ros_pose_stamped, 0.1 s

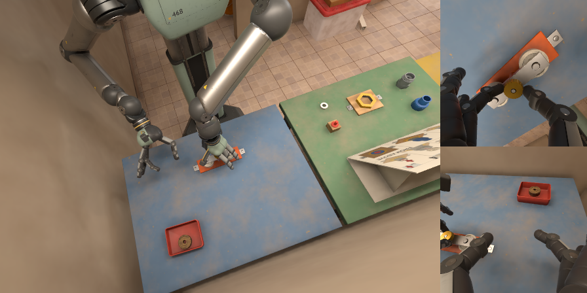R 423 -323 147, 82 6 -57, 8 -100 0, 62, tips 0 -41 145, 23 102 129, 0 39 146, -23 99 132. L 460 -135 70, 1 0 -100, -83 -56 0, 27, tips 0 23 145, 23 -78 145, 0 -22 147, -23 -78 145. Base. Camera 799 -196 903, -40 9 -91, 45 88 -11
right_pose: {position: {x: 0.4235, y: -0.3227, z: 0.1469}, orientation: {x: -0.885, y: -0.036, z: -0.463, w: 0.018}}
right_gripper: {position: 0.0624}
right_thumb: {thumb_x: 0.0000, thumb_y: -0.0408, thumb_z: 0.1448}
right_index: {index_x: 0.0230, index_y: 0.1021, index_z: 0.1291}
right_middle: {middle_x: 0.0000, middle_y: 0.0392, middle_z: 0.1464}
right_ring: {ring_x: -0.0230, ring_y: 0.0995, ring_z: 0.1319}
left_pose: {position: {x: 0.4599, y: -0.1353, z: 0.0701}, orientation: {x: -0.882, y: 0.472, z: -0.002, w: 0.001}}
left_gripper: {position: 0.0266}
left_thumb: {thumb_x: 0.0000, thumb_y: 0.0227, thumb_z: 0.1449}
left_index: {index_x: 0.0230, index_y: -0.0777, index_z: 0.1449}
left_middle: {middle_x: 0.0000, middle_y: -0.0215, middle_z: 0.1473}
left_ring: {ring_x: -0.0230, ring_y: -0.0781, ring_z: 0.1452}
base: {forward: 0.0000, left: 0.0000, turn_left: 0.000}

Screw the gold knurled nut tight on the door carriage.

right_pose: {position: {x: 0.4235, y: -0.3225, z: 0.1469}, orientation: {x: -0.885, y: -0.036, z: -0.463, w: 0.018}}
right_gripper: {position: 0.0631}
right_thumb: {thumb_x: 0.0000, thumb_y: -0.0419, thumb_z: 0.1448}
right_index: {index_x: 0.0230, index_y: 0.1022, index_z: 0.1290}
right_middle: {middle_x: 0.0000, middle_y: 0.0396, middle_z: 0.1464}
right_ring: {ring_x: -0.0230, ring_y: 0.1036, ring_z: 0.1278}
left_pose: {position: {x: 0.4600, y: -0.1361, z: 0.0701}, orientation: {x: -0.886, y: 0.464, z: -0.002, w: -0.003}}
left_gripper: {position: 0.0271}
left_thumb: {thumb_x: 0.0000, thumb_y: 0.0230, thumb_z: 0.1445}
left_index: {index_x: 0.0230, index_y: -0.0778, index_z: 0.1448}
left_middle: {middle_x: 0.0000, middle_y: -0.0218, middle_z: 0.1469}
left_ring: {ring_x: -0.0230, ring_y: -0.0778, ring_z: 0.1453}
base: {forward: 0.0001, left: 0.0001, turn_left: 0.000}
